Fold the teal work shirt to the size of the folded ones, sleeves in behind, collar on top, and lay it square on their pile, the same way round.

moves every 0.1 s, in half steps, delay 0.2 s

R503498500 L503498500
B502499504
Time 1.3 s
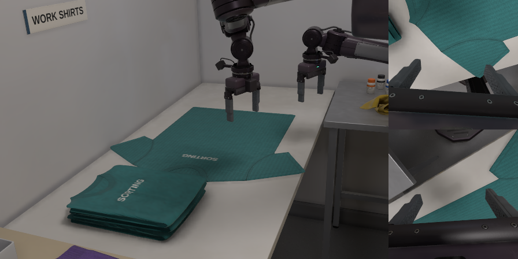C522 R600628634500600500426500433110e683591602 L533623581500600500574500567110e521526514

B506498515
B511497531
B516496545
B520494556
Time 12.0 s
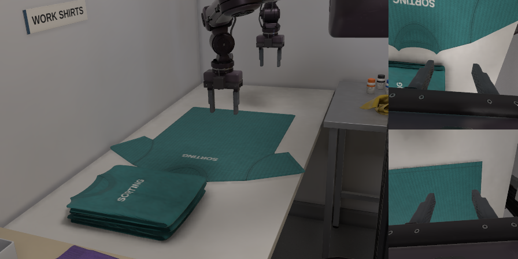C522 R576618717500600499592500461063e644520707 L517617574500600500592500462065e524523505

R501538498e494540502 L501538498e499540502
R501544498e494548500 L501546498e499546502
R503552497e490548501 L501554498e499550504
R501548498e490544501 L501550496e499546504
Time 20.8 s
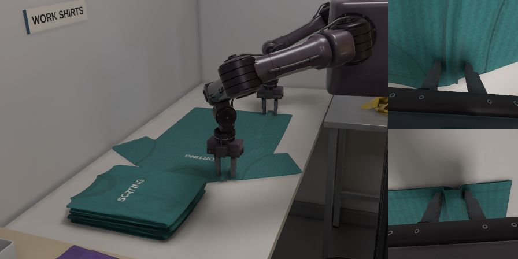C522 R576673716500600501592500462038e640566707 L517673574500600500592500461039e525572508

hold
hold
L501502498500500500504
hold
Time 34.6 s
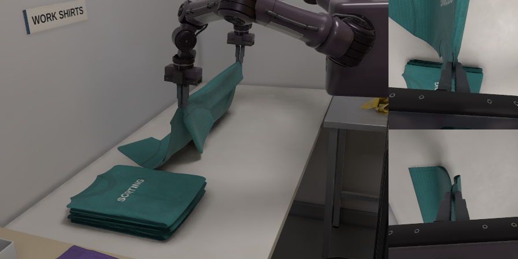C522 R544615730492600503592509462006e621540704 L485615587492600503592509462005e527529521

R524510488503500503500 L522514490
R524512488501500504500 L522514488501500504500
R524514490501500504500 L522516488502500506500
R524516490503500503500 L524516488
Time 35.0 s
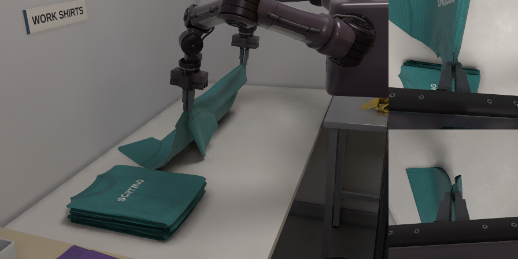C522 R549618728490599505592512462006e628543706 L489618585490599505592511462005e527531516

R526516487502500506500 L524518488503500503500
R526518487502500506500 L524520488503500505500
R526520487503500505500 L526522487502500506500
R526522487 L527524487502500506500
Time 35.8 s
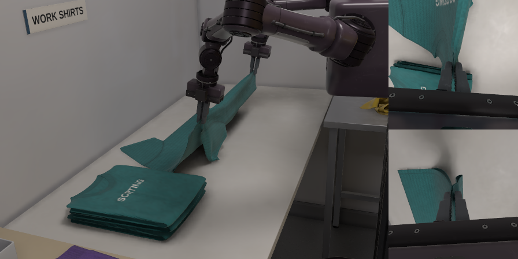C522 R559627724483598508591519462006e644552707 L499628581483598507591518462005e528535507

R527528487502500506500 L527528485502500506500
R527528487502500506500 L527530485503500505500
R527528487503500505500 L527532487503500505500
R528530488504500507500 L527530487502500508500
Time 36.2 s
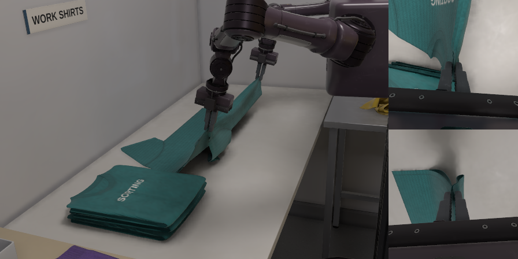C522 R565634721479597509590523463006e653558706 L505634578479597509590523463005e528537504

R528530488504500507500 L527530487502500508500
R530530488503500505500 L529530486503500505500
R527528487502500506500 L527528487503500505500
R527528487502500508500 L527528485502500508500
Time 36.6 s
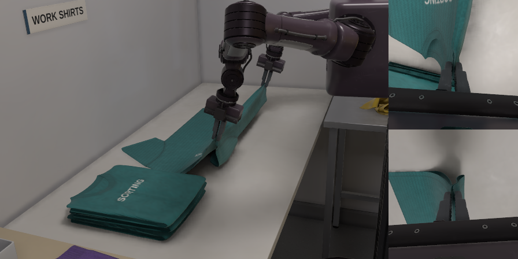C522 R571641719474596512588528463006e662563703 L511641576474596511589528463005e528541502

R529526486504500507500 L529528486502500508500
R529526486504500507500 L529528486504500507500
R527526487504500507490e534504479 L527528487504500507500e499536488
R527526487504500507500e532496479 L527528487504500507500e500540485
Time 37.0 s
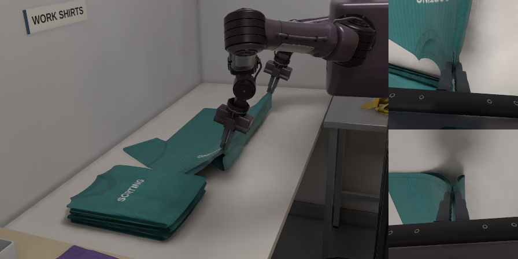C522 R577648717470594513587533464006e671567698 L517648573470594513587533464005e527545501

R527524487502500508500 L527526485504500507500e500538485
R528524488502500508500 L527524487503500510500e504540484
R526524489504500507500e533506475 L526524487503500510500e503540489
R526524489504500509500 L526524487504500507500e506536484
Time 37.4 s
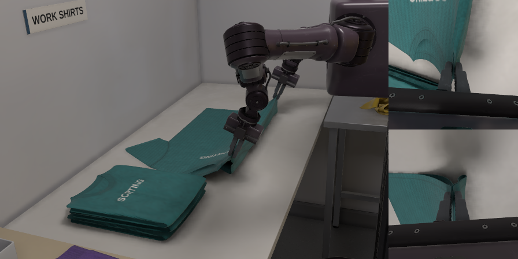C522 R583654714464592515585539464006e679568692 L523654571465592515585538465005e527552498

R527522487504500507500 L527524487504500507500e509540479
R526516487504500507500 L524518488502500508500e507530486
R526518487504500507500 L526520487502500506500e506524490
R526518489502500506500 L526518487503500505500e512524482
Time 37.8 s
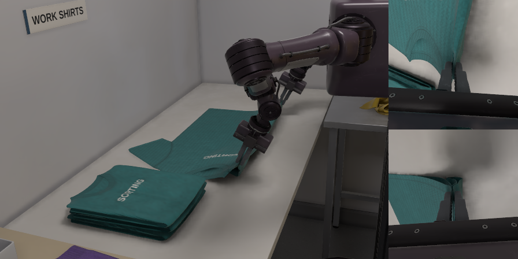C522 R589659712459590518583544466005e686570686 L528659569459590517583545466005e529561494

R526516489502500506500 L526516487503500505500e514526476
R526512487 L526514487502500506500e511522480
R524512488503500503500 L526514489502500506500e505510488
R524514490503500505500 L523514492503500503500e506506490
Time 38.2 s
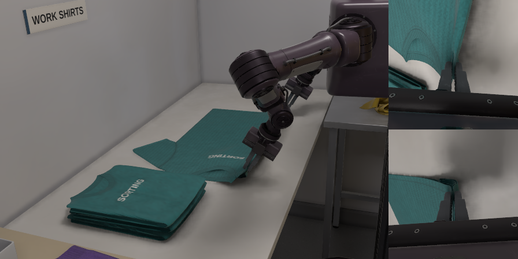C522 R594664710455587519581549466005e692570680 L534664566455588519581548467005e531567490

R523512492 L521512492503502503500e504500493
R520508491501500504500 L522510490e499496498
R518506489e510490489 L520508491503500503500e491490513
R518506491501500502500e503484497 L516506492e486486524
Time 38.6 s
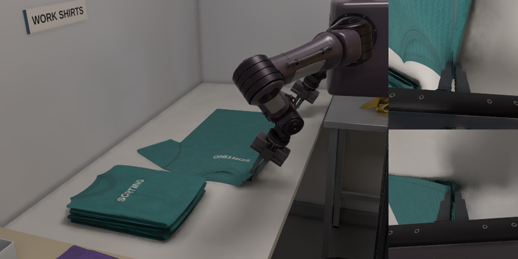C522 R599667707453586520579551467005e696570675 L539667564453586520579551467005e532569488

R511504495501500502500 L509504494501500502500
hold
hold
L501498498
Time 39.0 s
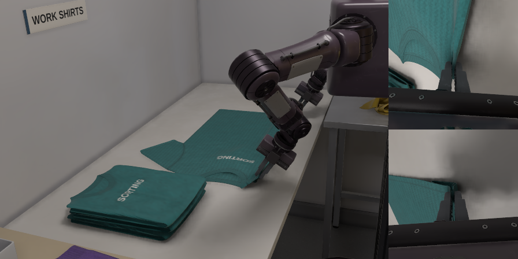C522 R602668706451585521578553467005e697568673 L542669563452585521578553467005e530566492

hold
hold
hold
hold
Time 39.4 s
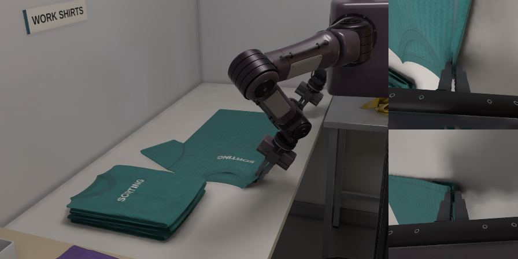C522 R602668706451585521578553467005e697568673 L542669563451585521578553467005e530567492

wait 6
R501498498500500500525 L501500498500500500525
hold
L499498498501498502500
R504498499501500502527 L501498498501498502527e503506495
R511496501e503490497 L510498491502500499500e520512472
R521492503e504478499 L514494482500500500516e537518445
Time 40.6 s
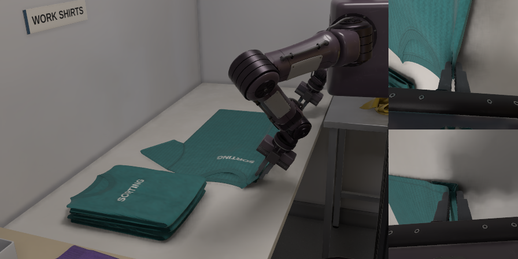C522 R602668706451585520578553467011e697568673 L542669563452585521578553467005e530567492

R527488501e502468499 L514490474500500500500e549526435
R528486503e502464499 L516486473e551524441
R530482503499500498500e505466495 L516480473e544512453
R530478503499500496504e506466490 L514476476499500498500e539498459
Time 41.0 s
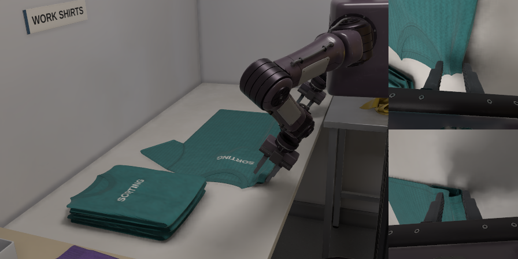C522 R606667707451585521578553467032e698563672 L544667560452585520579553468034e538571481

R521472501498500494500e504470491 L512474482497500497500e548494454
R512472499498500494500 L506480492e548502461
R508482498
hold
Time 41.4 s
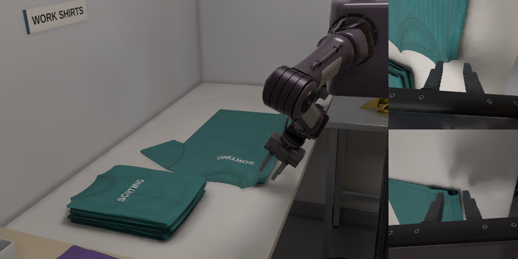C522 R612662708453586520579551467032e699556671 L548663555453586519580551467034e548572471

hold
hold
hold
hold
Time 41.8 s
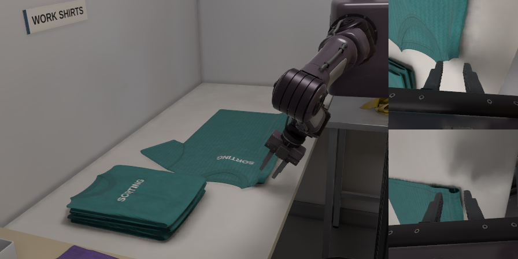C522 R612660707454587520580550467036e700554670 L548662554453586519580551467034e550573469

R496496501499500498504 L500498508501502496506e521500484
R490492503 L494496508e533502477
R488492503497500497500 L491494504498502494500e509498494
R490492501497500497510 L492490502498502494508e479490516
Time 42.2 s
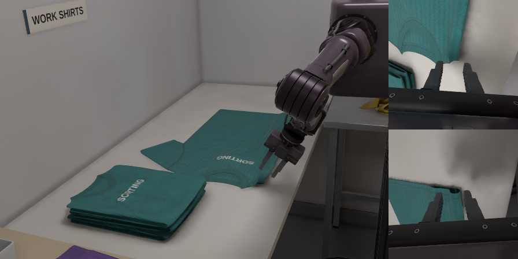C522 R612660708455587519580549467036e699555670 L547661556455587520580550467034e552573468

R486490504498502494500 L483486498497500495500
R481488505498500494500 L480486501494498493500
R477486506496500493506 L478486504494498493506
R471486510496500491500 L471486510496500491500
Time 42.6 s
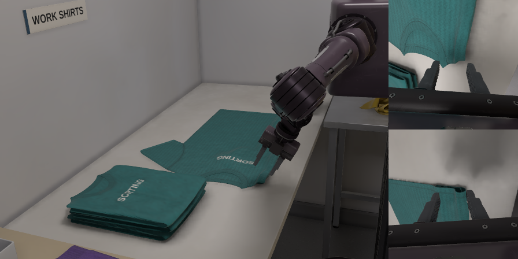C522 R608658709458589518582546465046e697555673 L544659557458589519582546465046e550572469

R463486510495500489506 L466486513495500489506
R459490511495500489500 L463490516493500489500
R456496514495500489506 L458494519495500489506
R450498513497500488500 L454496522495500487500
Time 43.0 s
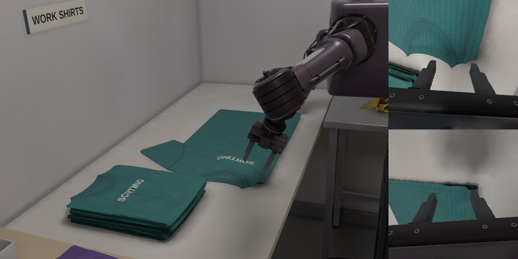C522 R601655711465592515585538464058e691556682 L538656560465592516585538464058e542574477

R447498512496500486500 L455496524495500487500
R446498514495500487500 L451496527495500489500
R444498517495500489500 L449498528495500489500e469484541
R442498515495500489500 L447498528495500489500e469476546
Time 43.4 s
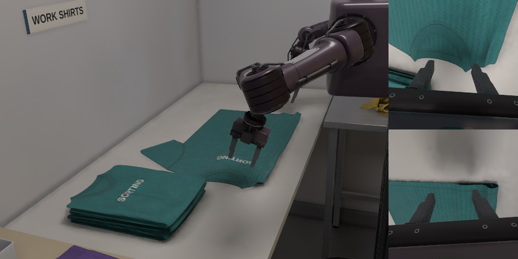C522 R590655715474596511588529463064e678558694 L527655565474596511588528463064e536574485

R442496515495500487500 L446498529495500489500e469472547
R442496515495500489500 L447498526495500489500e473478548
R440498516497500488500 L447498526497500488500e476478552
R442498515497500488500 L447500526497500488500e477474554
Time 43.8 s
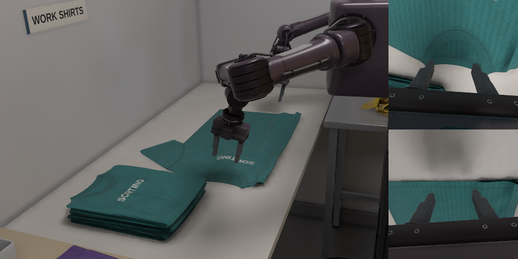C522 R578655718482598507590520462064e660560703 L517655571482598508590520462064e529569495

R444500517495500489500 L445500527496500491500
R444504517495500489500 L447504526496500491500
R444510517497500488500 L449512526495500489500
R446516514497500490500e403502492 L450518523497500490500
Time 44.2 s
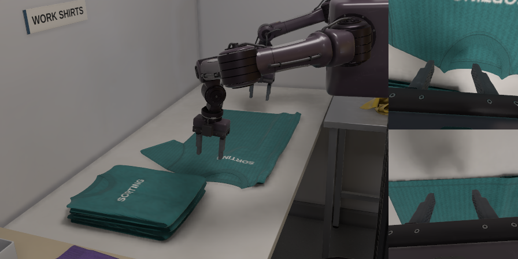C522 R565656722490599504591510461064e641561708 L504656578490599504592510461064e524565506

R450520513498500492500 L454520522498500492500
R456520512498500494500 L461522518498500494500
R467524509499500496500 L469524514499500496500e496506555
R475526509 L476528510e496502549
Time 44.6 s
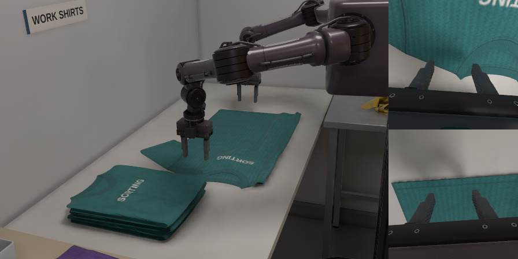C522 R551660727499600500592501461064e621562706 L492660584499600501592501461064e522566519

R481530505500500500500 L479530508e499508544
R485534504 L485534506
R488534501 L490536503
R496520499 L498522499
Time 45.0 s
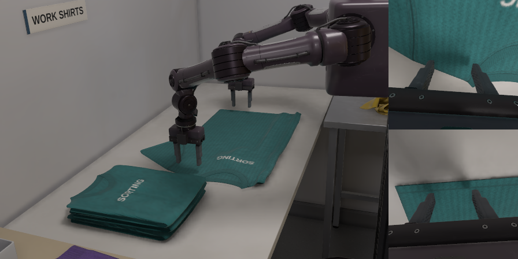C522 R545667729500600499592500461064e610566703 L486667587501600500592500461064e521567528

L499504498
hold
hold
hold
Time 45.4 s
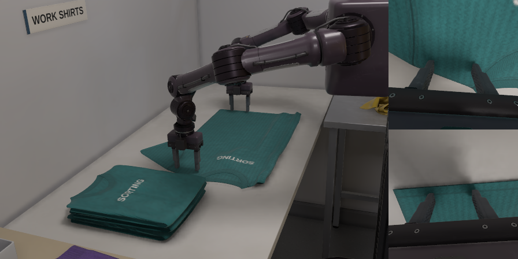C522 R544671729500600500592500461064e606569701 L485671588500600501592500461064e522570531

hold
R503498497 L503500497
R509498496 L508498498 B502500501
R517498495 L514498498 B505500502
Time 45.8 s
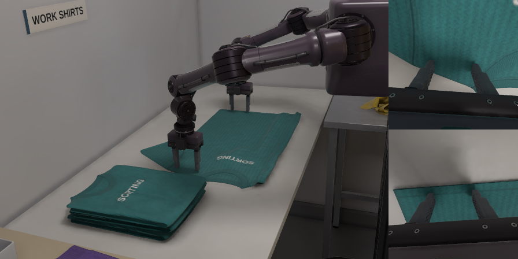C522 R544671729500600500592500461064e606569701 L485671588500600501592500461064e522570531

R523498494 L516498498500502500500 B507499503
R526498495500502500500 L518500497 B509499504
R532498496 L522500498500502500500 B512499505
R537498493500502500500 L526500497 B513499505
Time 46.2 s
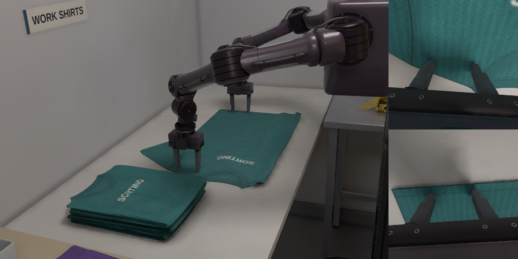C522 R545671729500600500592500461064e607568703 L485671588500600500592500461064e521570530

R539498492500504500500 L526500498500502500500 B514499506
R541498492 L531498499 B514499507
R541496492500502500500 L531498499500502500500 B515499507
R541498492 L530498497500504500500 B515499506
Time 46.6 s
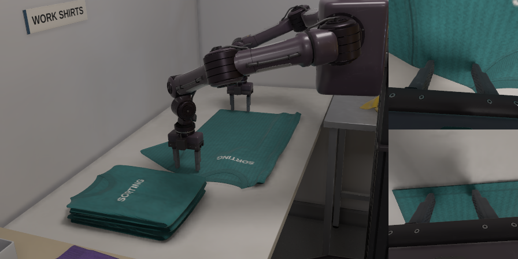C522 R545671729500600500592500461064e608567708 L485671588500600500592500461064e516570528

R539498493500502500500 L528498498 B515499506
R538498494 L526500498500502500500 B513499506
R536496494500502500500 L526500498 B512500505
R531496493500502500500 L524498497500502500500 B511500504
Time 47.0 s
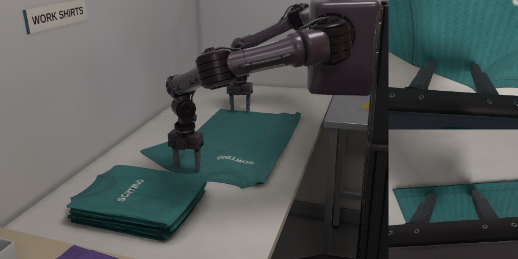C522 R544671729500600500592500461064e608566712 L485671588500600500592500461064e511570525

R525498493500502500500 L518498496 B509499504
R518498496 L512498498 B506499503
R512498498 L510498498 B504500502
R507498496
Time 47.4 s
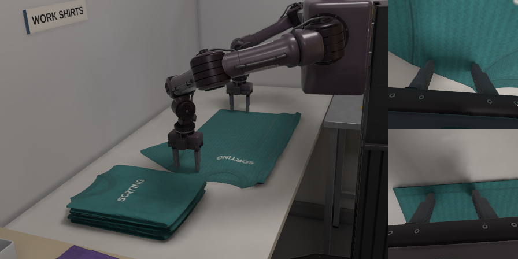C522 R544671729500600500592500461064e608565715 L485671587500600500592500462064e508571524

hold
hold
hold
R502498500
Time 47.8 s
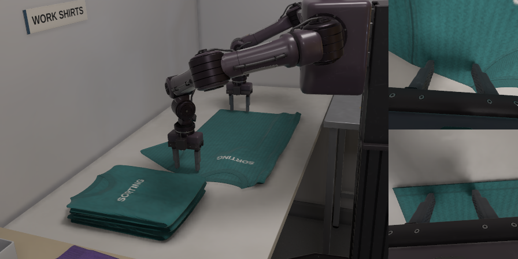C522 R544671729500600500592500462064e608565715 L485671587500600500592500462064e507571523

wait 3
R502498498
L502500498
Re487494498 Le500496508
Re485490499 Le500492510
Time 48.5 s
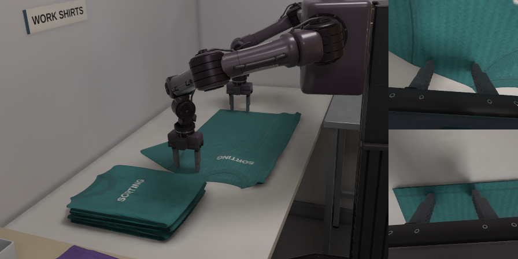C522 R544671729500600500592500462064e608565715 L485671587500600500592500462064e507571523

Re483486497 Le502490512
Re481486498 Le502490512
R502500498e479482496 L502500498e503486514
Re479482496 Le503486516
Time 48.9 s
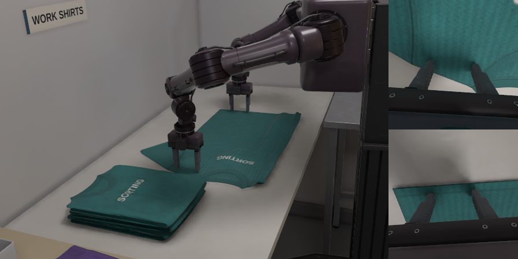C522 R544671729500600499592500462064e607563715 L485671587500600500592500462064e507569524

Re476480495 Le504482518
Re476480495 Le504484518
Re476480495 Le505484517
Re476482493 Le506484519
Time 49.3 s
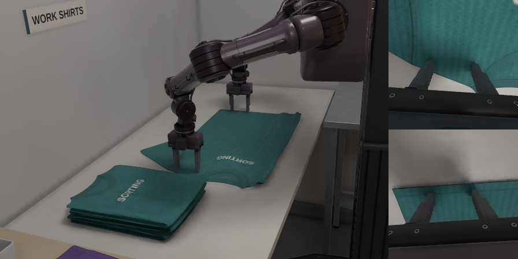C522 R544671729500600500592500462064e603558714 L485671587500600500592500462064e508565527

Re476482491 Le506482521
Re473482489 Le506482521
Re473482489 Le508482521
Re475484489 Le508484521
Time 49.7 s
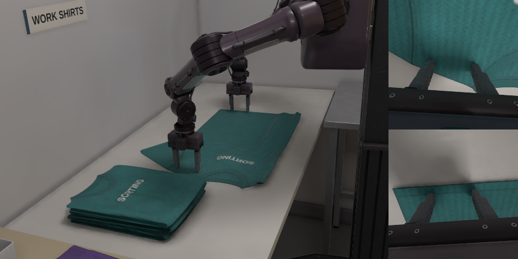C522 R544671729500600499592500462064e600553713 L485671587500600500592500462064e509561529

Re477488488 Le508486521
R502496498e480492490 L502498498e508488519
Re482492489 Le507490517
Re484494491 Le507492515
